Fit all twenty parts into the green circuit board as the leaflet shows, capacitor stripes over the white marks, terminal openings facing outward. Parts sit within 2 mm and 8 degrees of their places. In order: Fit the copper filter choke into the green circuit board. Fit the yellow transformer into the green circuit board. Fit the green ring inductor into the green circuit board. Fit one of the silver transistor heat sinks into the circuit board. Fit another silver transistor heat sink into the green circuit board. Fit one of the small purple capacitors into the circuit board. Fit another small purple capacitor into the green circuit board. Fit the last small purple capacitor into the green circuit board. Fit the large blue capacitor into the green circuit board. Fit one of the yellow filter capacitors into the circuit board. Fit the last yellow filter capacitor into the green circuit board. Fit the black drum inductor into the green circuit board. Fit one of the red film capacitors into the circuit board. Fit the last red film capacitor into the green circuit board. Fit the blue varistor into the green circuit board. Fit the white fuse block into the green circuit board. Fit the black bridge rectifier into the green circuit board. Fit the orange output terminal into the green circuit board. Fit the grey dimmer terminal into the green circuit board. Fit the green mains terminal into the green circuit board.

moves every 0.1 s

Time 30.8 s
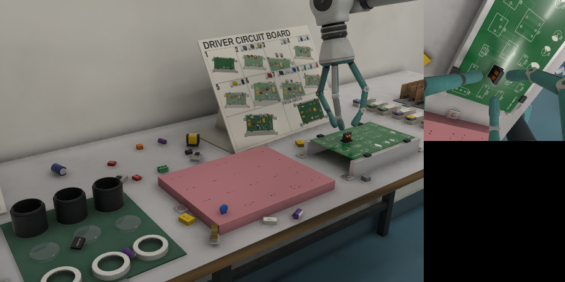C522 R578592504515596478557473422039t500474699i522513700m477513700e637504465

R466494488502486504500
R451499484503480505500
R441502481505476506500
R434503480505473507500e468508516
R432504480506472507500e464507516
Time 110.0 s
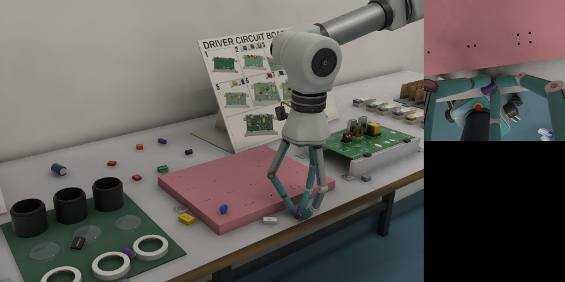C522 R541610435500600500600500494010t500488699i508505699m489508700e616510474

hold
R500500499
hold
hold
hold
R500493499
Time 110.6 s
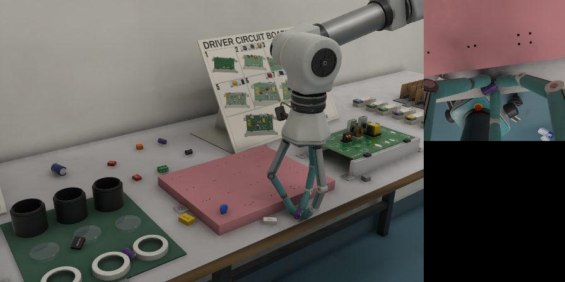C522 R541610435500600500600500494010t500488699i508505699m489508700e616510474

R500486499
R500478500
R500474503m502496499
R500479512500502500500
R499486523500504500500
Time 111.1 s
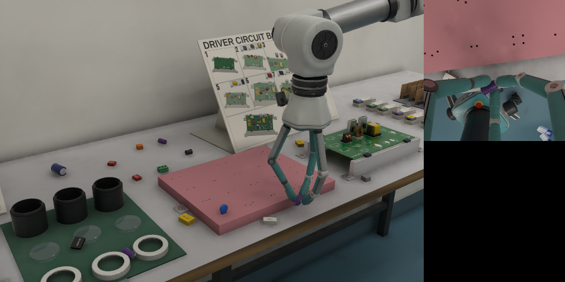C522 R541603437500600500600500494010t500488699i508505699m489507700e619508473

R499492540500507500500
R499495554501510500500
R498495563501512500500
R498496567501512500500
R498496568500512500500
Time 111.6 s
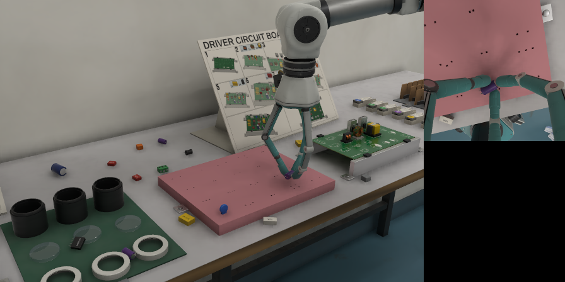C522 R540601457500600500598500481010t500488699i508505699m489507700e625507471

R498496569501513501500
R498495569501513501500
R497495566501512500500
R497496557501510500500
R498498545501508500500
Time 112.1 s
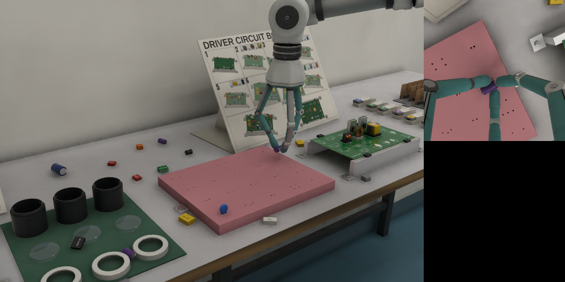C522 R539599489500600499593499462010t500488699i508505699m489507700e624507471

R499502530501506500500
R500505516
R500506507
hold
hold
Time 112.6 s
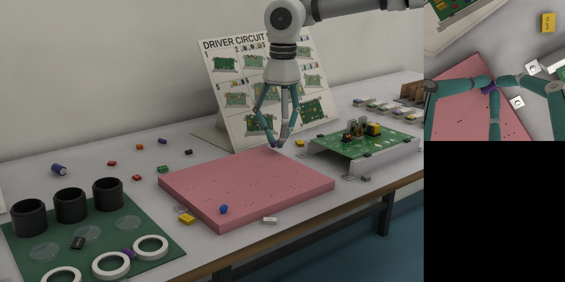C522 R539601498500600500590500457010t500488699i508505699m489507700e622508472

hold
R500505498
R500511498
R500511498
Rt500502500m502497499
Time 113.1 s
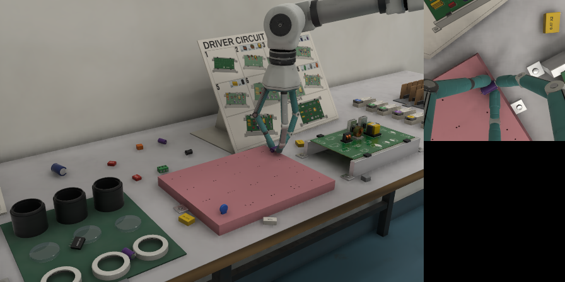C522 R539604498500600500590500457010t500488699i508505699m489507700e621508473

Rt500501500m501499500
Rt500499500i501500500m499500500
R501499498t500499500i501501500m499501500
Rt500498500i502501500m498501500
Rt500497500i503502500m497501500
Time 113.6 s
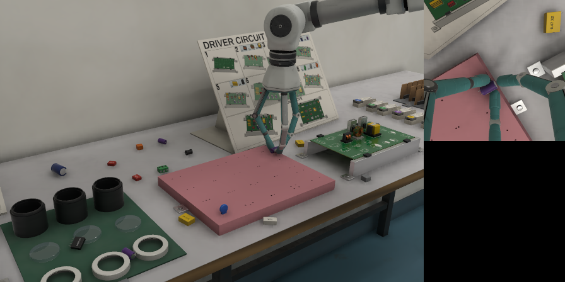C522 R539605498500600500590500457014t500486700i509505699m488508700e621508473

Rm497501500
Rm497501500
R500499499500500501500m498501500
R501499499497500505500m499501500
R503500500493500511500m499501500
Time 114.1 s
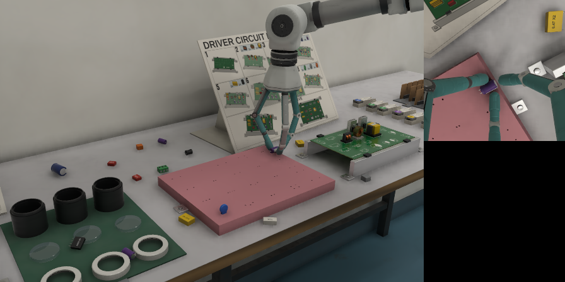C522 R538605498497600498591502458019t500484700i512507699m485509699e622508472

R506501502485500521500
R509503503479500530500
R510504505477500534500
R509505507477501535500m501500500
R506505508481502530500m501499500
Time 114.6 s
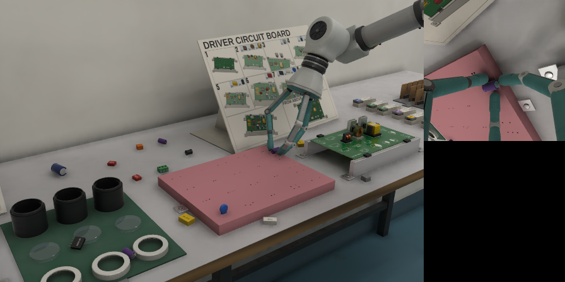C522 R539606496461587470586523455019t500483700i512507699m484510700e633507467

R505504507486502524500i501501500
R503501504492501515500m501499500
Rt500502500i501500501
Rt500506500i498498501m504497500
Ri497498501
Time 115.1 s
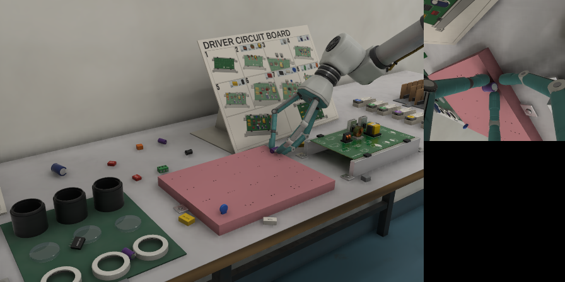C522 R539606498443572460579535450015t500487700i512506700m487508700e633509467

Rm504497500
Rt500502499i498499499m502499499
hold
hold
Rm502498499
hold
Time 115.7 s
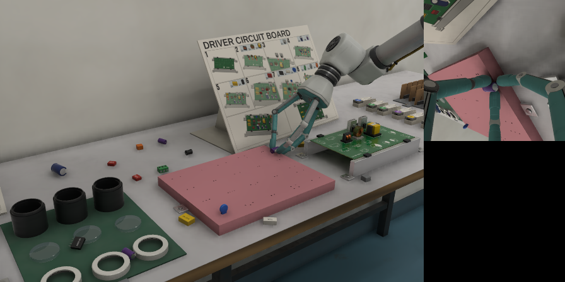C522 R539606498443572460579535450012t500488699i509505699m488508699e633509467

R501492499
R501483499
R504473500502500501500
R507467500504498501500
R517470503511494502500
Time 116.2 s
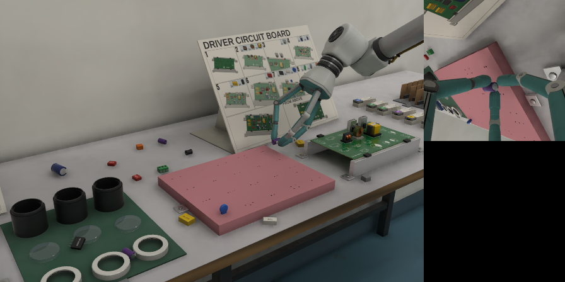C522 R540599498443573461579536451012t500488699i509505699m488508699e637507465

R528477506518490503500
R545484509529483503500e539496474
R559486512538477503500
R568486514545472502500
R573486514547469499500
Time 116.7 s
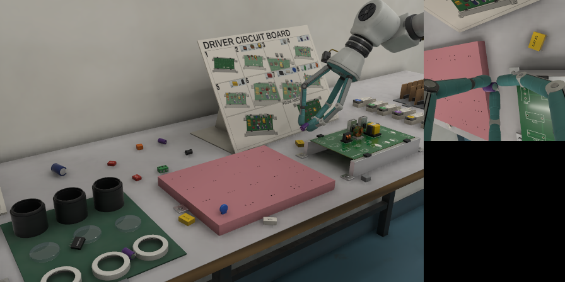C522 R556593504446582478584552485012t500488699i509505699m488508699e654503453

R571484514547468495500
R570484514546468492500e543497445
R568484512545467489500
R568484510544467486500
R563486508542469484500
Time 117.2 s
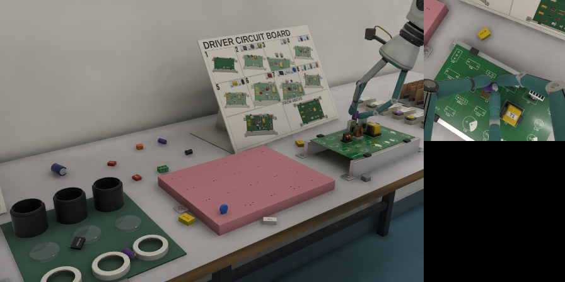C522 R588587513456588516577529557012t500488699i509505699m488508699e673500428

R558491506538472483500
R548504504531476484500
R537519503525481485500
R524528502516488490500e506524483
R512529500509494494500
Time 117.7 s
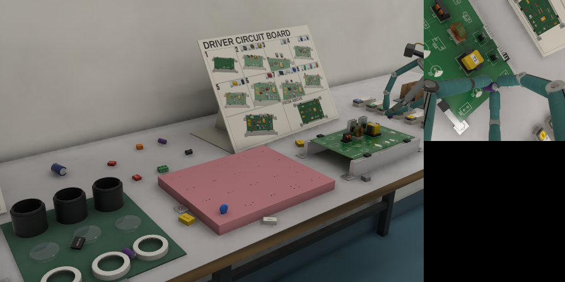C522 R611588518464582544550477584012t500488699i509505699m488508699e681505410

R504521500
hold
hold
R499500499500500500500
R499499499
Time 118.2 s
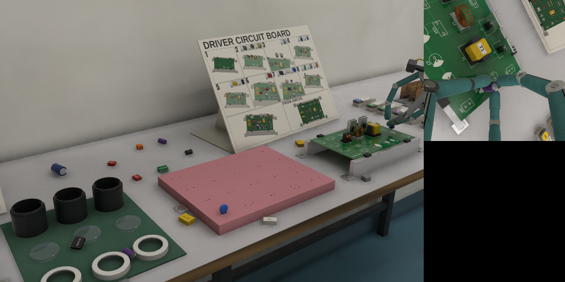C522 R613595518465581547546471584012t500488699i509505699m488508699e681508410

hold
R498499499t500503499i497499499m504495498
R497501499498502498500i496498499m505495498
R496503499496503497500t500505499m506495498
R496502499496503497500i497498499
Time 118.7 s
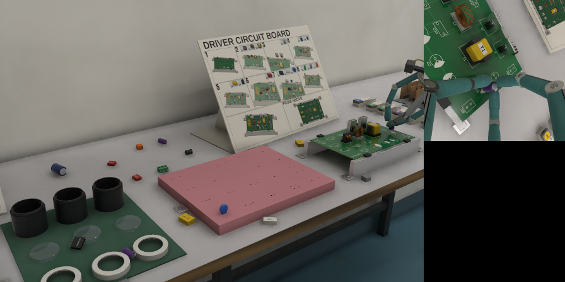C522 R613596518467582546547472584010t500488699i508505699m488507699e681506412

R497501499498502498500t500504499i498499499m505496498
hold
hold
R499498499
hold
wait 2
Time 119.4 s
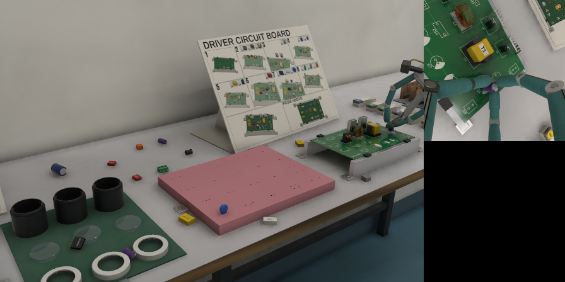C522 R613597518469584545548473583010t500489700i508505699m488507699e680504413

hold
R498499500
hold
hold
R499498499
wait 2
R499499499500499500500
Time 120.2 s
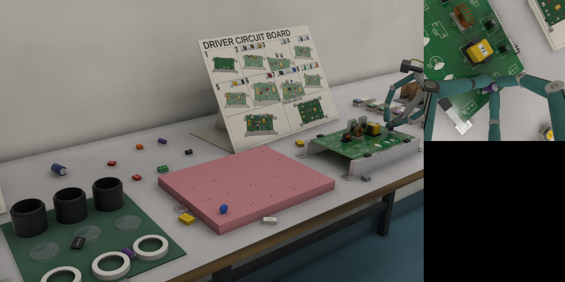C522 R612596518469584545548473583010t500489700i508505699m488507699e680504414

R499499499500498500500
R499498499500497500500
R499498500500497499500
R499498500500497499500
hold
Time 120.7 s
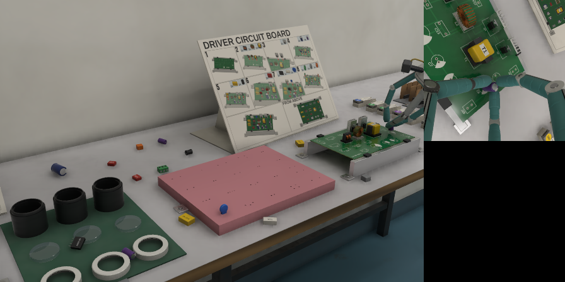C522 R612596518468584544545473585010t500489700i508505699m488507699e680505413

hold
hold
R500501498500499500500
R501503498500499501500
hold
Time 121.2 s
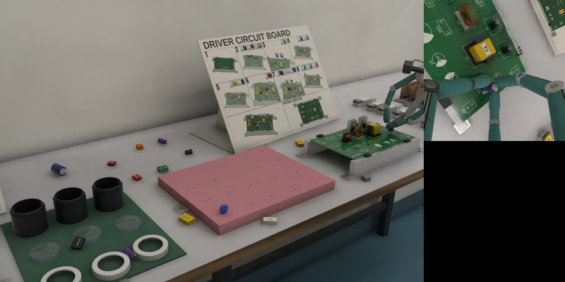C522 R613597518467584543544473586010t500489700i508505699m488507699e680505413

hold
R499499499500499500500
hold
hold
hold
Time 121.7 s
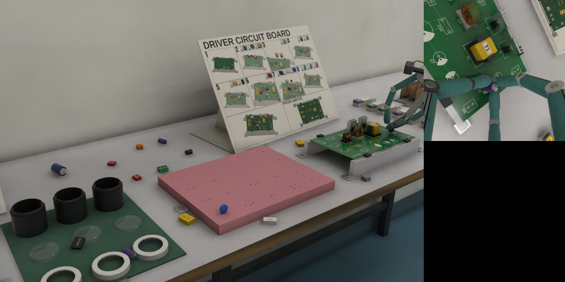C522 R613597517466584543543473586010t500489700i508505699m488507699e680506413

R499500499
Rt500503499m504496499
R498500500t500501500i499500500m501499500
Rt500499500i501500500m499500500
Ri502501500m499501500
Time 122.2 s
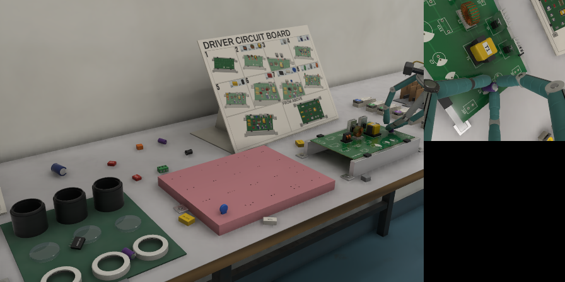C522 R613598518466584543543473586012t500488700i509505699m487508700e680506413

Rt500498500i502501500m498501500
Rt500497500i503502500m498501500
Rt500494500i504503500m496502500
Ri504503501m498501500
Ri504502501
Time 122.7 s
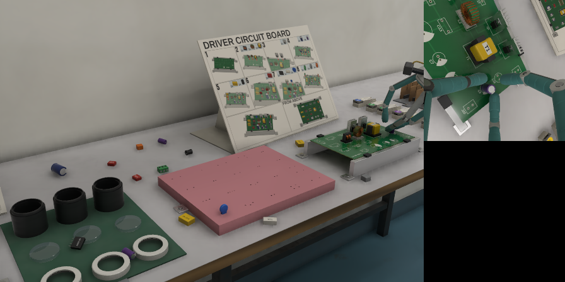C522 R613598518466584543543473586023t500481700i514509699m484510700e680506413

hold
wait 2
R499491499
R498482499
R497473498499501500500
R494469495498503501500t500499500i501501500e500491499
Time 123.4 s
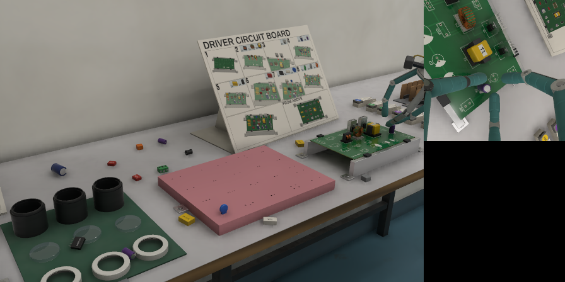C522 R612593518466584543543473586024t500481700i515509700m484510700e680504412

R487475490496507502500
R478485484494512505500
R466494475490519507500
R456500467487526509500e491478519
R449502461485530510500e488480525
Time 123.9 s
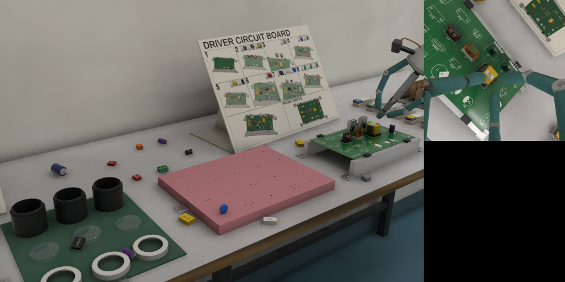C522 R604587511468585541559484579026t500480700i516510700m484510700e679495415

R446503458484532511500e486487528
R445503457484533511500e484494532
R444504456484534510500e484503535
R444504456484535509500e482511539
R444504456484535509500e476516544
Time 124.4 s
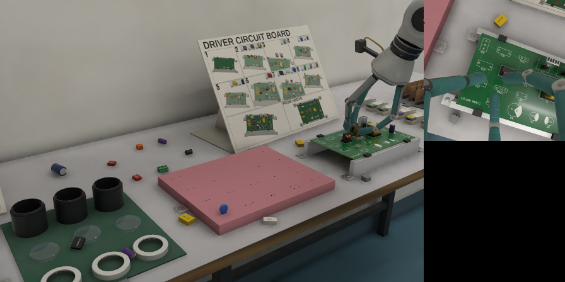C522 R579589491474590534591512539026t500480700i516510700m484510700e673493428

R444503455485535508500e473517547
R443503455486536508500e466521551
R443503454486536507500
R442503454487536507500
R442502454487536506500
